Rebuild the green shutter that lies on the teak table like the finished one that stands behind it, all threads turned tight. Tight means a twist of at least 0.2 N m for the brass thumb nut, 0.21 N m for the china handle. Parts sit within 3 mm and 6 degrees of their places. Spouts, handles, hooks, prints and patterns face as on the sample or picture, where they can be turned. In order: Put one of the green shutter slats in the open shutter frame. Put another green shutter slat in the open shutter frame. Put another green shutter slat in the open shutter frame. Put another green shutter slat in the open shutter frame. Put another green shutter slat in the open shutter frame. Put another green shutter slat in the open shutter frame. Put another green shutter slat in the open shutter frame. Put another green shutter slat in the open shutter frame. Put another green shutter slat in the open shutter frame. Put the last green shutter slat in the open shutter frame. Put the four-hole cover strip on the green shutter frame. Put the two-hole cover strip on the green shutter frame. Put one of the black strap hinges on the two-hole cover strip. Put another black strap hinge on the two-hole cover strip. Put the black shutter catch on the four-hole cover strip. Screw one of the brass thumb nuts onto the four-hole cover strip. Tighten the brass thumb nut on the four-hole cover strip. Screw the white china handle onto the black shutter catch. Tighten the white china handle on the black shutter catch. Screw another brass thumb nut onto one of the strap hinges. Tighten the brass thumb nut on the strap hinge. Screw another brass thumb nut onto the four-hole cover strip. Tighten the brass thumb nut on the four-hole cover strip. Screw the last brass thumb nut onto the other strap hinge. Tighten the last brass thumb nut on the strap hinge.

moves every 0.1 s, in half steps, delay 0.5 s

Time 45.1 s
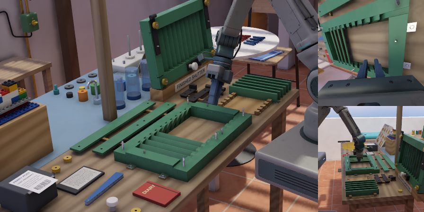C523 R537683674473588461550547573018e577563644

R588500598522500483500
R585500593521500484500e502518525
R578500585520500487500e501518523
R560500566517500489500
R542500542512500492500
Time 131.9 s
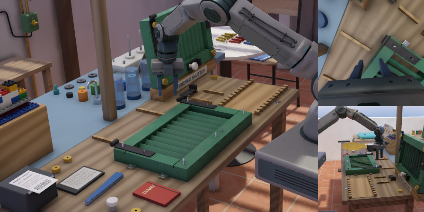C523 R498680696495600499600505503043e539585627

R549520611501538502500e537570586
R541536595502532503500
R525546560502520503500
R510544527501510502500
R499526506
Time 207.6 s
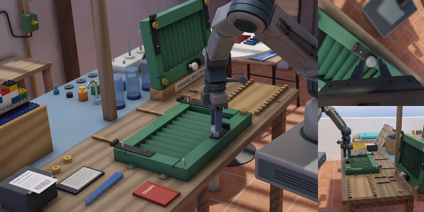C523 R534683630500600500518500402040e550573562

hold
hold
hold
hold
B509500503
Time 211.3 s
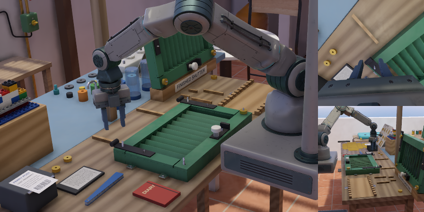C523 R451680629501600500592499540043e517579587

R438554490499444503500
R472548494499474503500
R493528499
hold
hold
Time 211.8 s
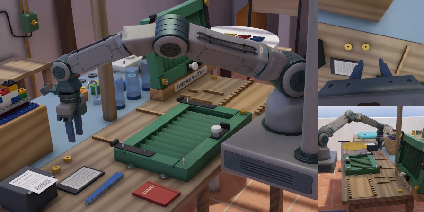C523 R421686623501600500523500597043e502598600

hold
R500518500
R500538500
R500546500
R500536500
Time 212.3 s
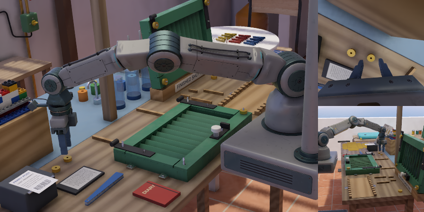C523 R415694622501600500504500600043e497610605

R500522500
hold
hold
R500498500500500500460
R500500500500500500460
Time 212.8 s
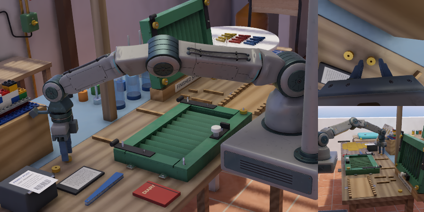C523 R415701622501600500504500600043e496613605

R501500502500500500472
hold
hold
hold
R502480499500498500500
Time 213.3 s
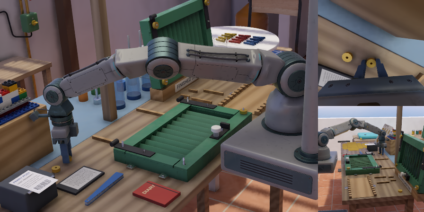C523 R415703622500600500504500600024e496615605

R506460499500490500500e508474489
R524448499500460500500
R542454498502430499500
R553460497500410500500
R557470497500404500500
R560476498500400500500
R560476498500400500500e537430505
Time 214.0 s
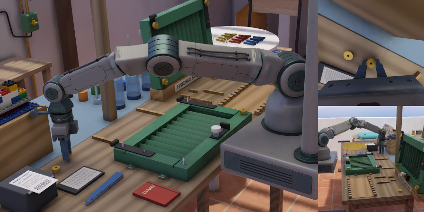C523 R415699622500600500502500600024e497612604

R560476498500400500500
R557476497502400499500
R558474499502400499500
R557474497499400498500
R560476498499402498500
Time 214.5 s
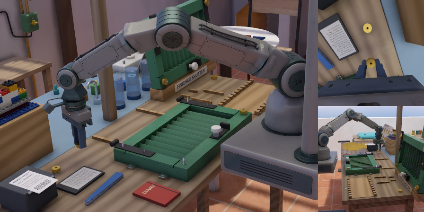C523 R428690621500600500432500574024e505592603

R558476499500402500500e543450525
R557476497500400500500e544452524
R556476495500402500500e544458527
R547480500499418498500e538466525
R536484499499440498500
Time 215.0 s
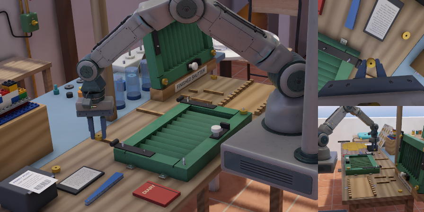C523 R443683621500600500400500493024e515575608

R520492499500466500500
hold
hold
hold
hold
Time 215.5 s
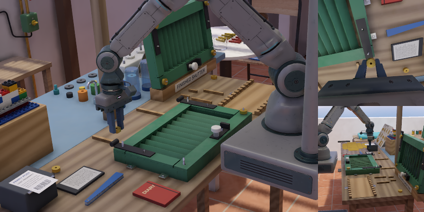C523 R457677620500600500439500420024e527564615

R500518500
R500536500
R501542502
R501536502
R503528501
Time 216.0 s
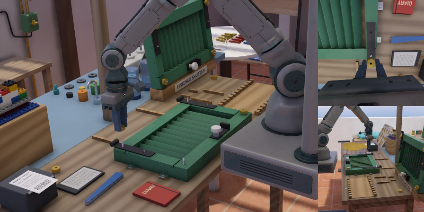C523 R460676620500600500452500412024e529562617

R500524500
R500524500
R500524500
R500516500
hold
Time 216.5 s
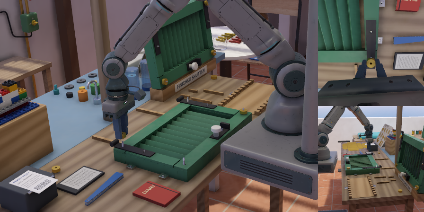C523 R460684620500600500452500412024e525565617

hold
R500504500499550498500
R500504500499600498500e496504459
R500504500500624500500
R500504500502626499500
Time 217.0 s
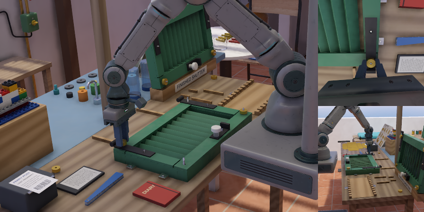C523 R460690620500600500452500412024e522568617

R502504499500626500500
R502502499500628500500e496510450
R502502499499628498500
R502502499500626500500
R502502499500626500500e494516451
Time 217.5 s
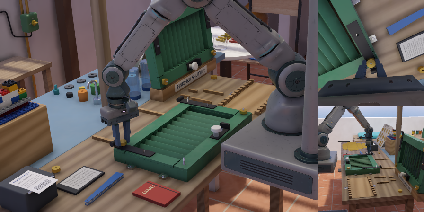C523 R460690620500600499413500451024e522568611

R502502499499628498500
R500502500499628498500
R500502500499626498500e494526449
R500502500500626500500
R500502500500626500500
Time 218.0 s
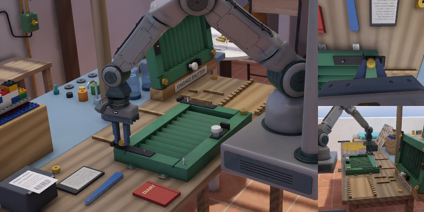C523 R460690620499600500418500557024e521570600

R500502500500628500500e495530453
R500502500500628500500
R500502500500626500500
R500500500500626500500e496536457
R500500500500626500500
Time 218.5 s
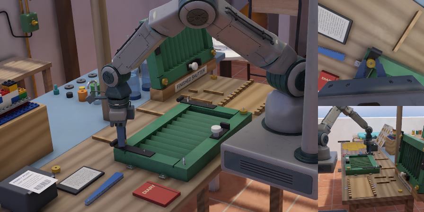C523 R460690620500600501516499599024e520575587

R500500500500626500500
R500500500500626500500e494538463
R500500500500626500500
R500500500500626500500
R500500500500618500500e497536472
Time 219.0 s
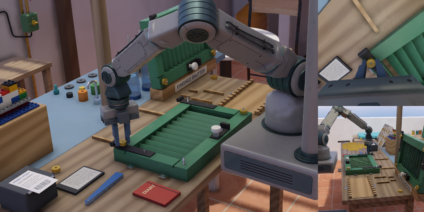C523 R460690620500600501596500528024e519583577

R500500500500576500500
R500500500500522500510
R500500500500456500507
R501500502500404500500e501474520
R501500502500378500500
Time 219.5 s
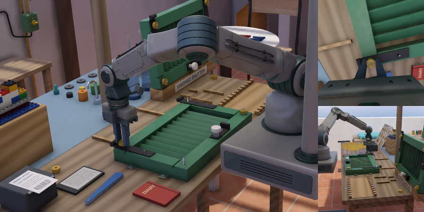C523 R460690620501600500567500425024e518592568

R501500502500374500500
R500498500500376500500e505466531
R500498500500376500500
R500500500500374500500
R500500500500374500500e504468538
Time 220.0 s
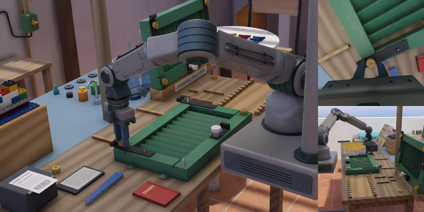C523 R460690620501600500566500425031e518592567

R500500500500374500500
R501500497500374500500
R500498500500376500500e502474542
R501498502500376500500
R500500500500374500500
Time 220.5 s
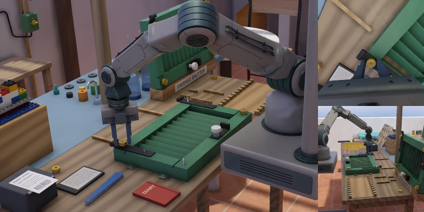C523 R460690621500600501596500527031e519583577

R500500500500374500500e503480544
R500500500500376500500
R500500500500376500500
R501498502500376500500e503486544
R501498502500374500500
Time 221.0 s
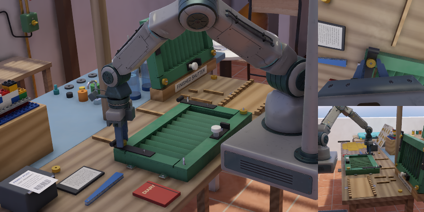C523 R460690620500600500517500599031e520575587

R501500497500374500500
R500500500500376500500
R501500502500376500500e501492540
R500498500500374500500
R500500500500374500500
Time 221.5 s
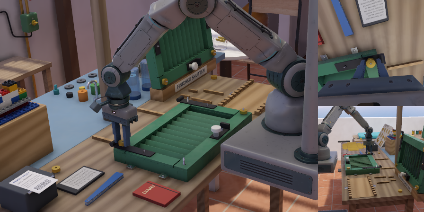C523 R460690621500600500419500558031e521571599

R500500500500384500500
R500500500500426500500
R500500500500470500500
R500500500
hold
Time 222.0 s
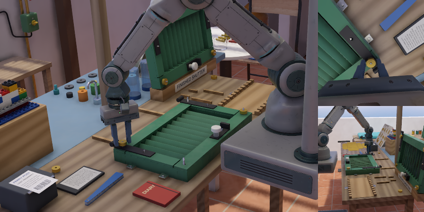C523 R460690620501600500413501451031e521568611

R500500500498510501469
R502500499498548501500e501500477
R500500500500588500500
R500500500500610500500
R500500500500616500500
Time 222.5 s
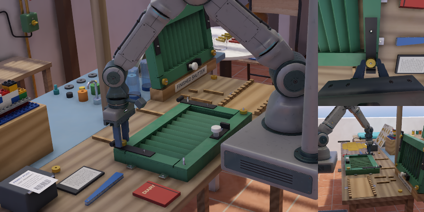C523 R460690620501600500453500412031e522568617

R500500500500616500500e498506454
R500500500500616500500
R500500500502616499500
R500500500502616499500
R500500500500616500500e496514454
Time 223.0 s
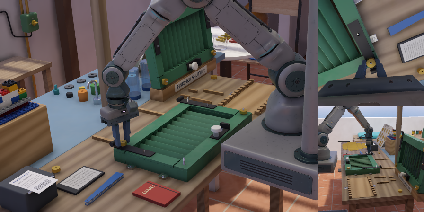C523 R460690620500600500415500447025e522568612

R500500500500616500500
R500500500500614500500
R500500500500614500500e496518454
R500500500500616500500
R500500500502616499500
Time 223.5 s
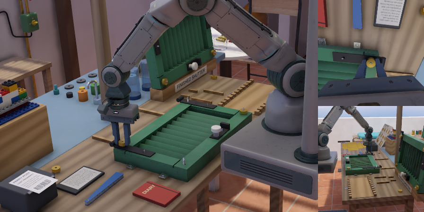C523 R460690620500600500412500547025e521570601

R500500500500616500500
R500500500500616500500e496528457
R500500500502616499500
R500500500502616499500
R500500500500614500500e497530463
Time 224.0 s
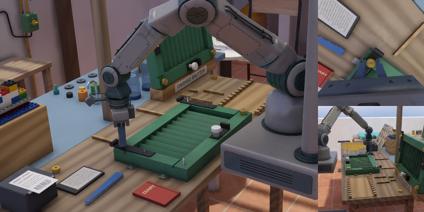C523 R460690620500600500496500600025e520575589

R501500502500614500500
R501500502502616499500
R501500502502616499500e496534466
R501500502500616500500
R501500502500616500500e496534471
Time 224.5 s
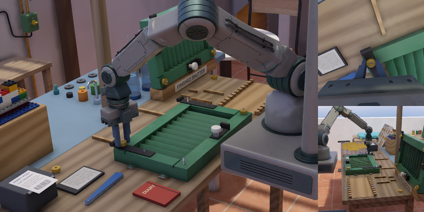C523 R460690620501600500584499554024e519581579

R501500502500616500500
R500500500500608500500
R500500500500570500500e498522483
R500500500500520500510
R500500500500454500507
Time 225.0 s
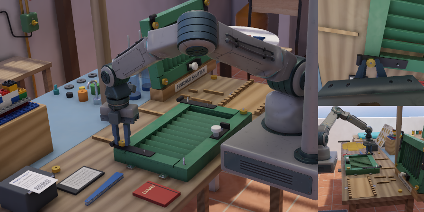C523 R460690620501600500590500456024e518589570

R501500502500404500500
R501500502500380500500e504468525
R500500500500376500500
R500500500500374500500
R500498500500374500500e503466532
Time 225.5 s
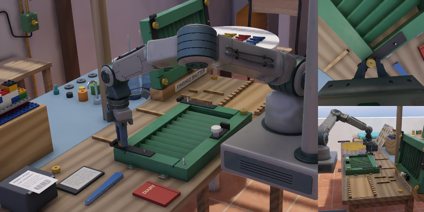C523 R460690620500600500539500408034e518595565

R500498500500374500500
R500500500500374500500e504472534
R501500502500376500500
R501500502500376500500
R500498500500374500500e504470541
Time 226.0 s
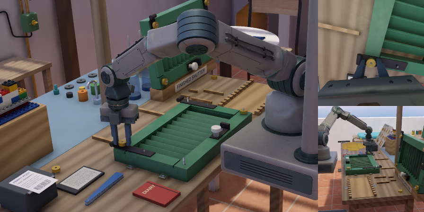C523 R460690620501600500598499482031e518587573

R500500500500374500500
R502500499500374500500
R500500500500376500500e504478543
R500498500500376500500
R499500498500376500500
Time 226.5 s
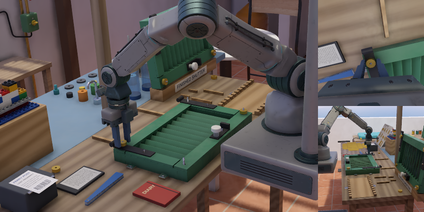C523 R460690621500600501559499581031e519579582

R500500500500374500500e504484546
R501500502500374500500
R502500499500376500500
R500498500500376500500e503490544
R500500500500374500500
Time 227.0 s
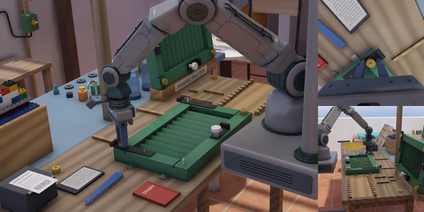C523 R460690620500600500452500588031e520573594

R500500500500374500500
R501500502500376500500e503494544
R501498502500384500500
R500500500500426500500
R500500500500470500500
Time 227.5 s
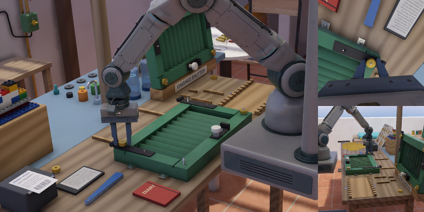C523 R460690620500600500400500495031e521569606

hold
hold
R500500500498552501469
R500500500498602501500e498502462
R502500499500624500500
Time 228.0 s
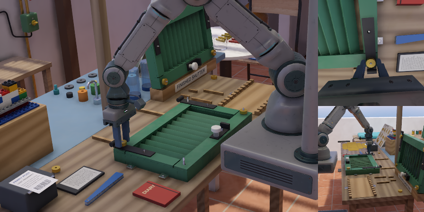C523 R460690620500600500450500414031e522568616

R500500500500624500500
R500500500500626500500e497510452
R500500500499626498500
R500500500500626500500
R500500500500624500500e495514448
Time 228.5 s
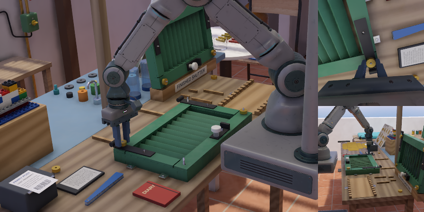C523 R460690620500600499425500434026e522568613

R500500500500624500500
R500500500499626498500
R500500500499626498500
R500500500500626500500e494524451
R500500500500624500500
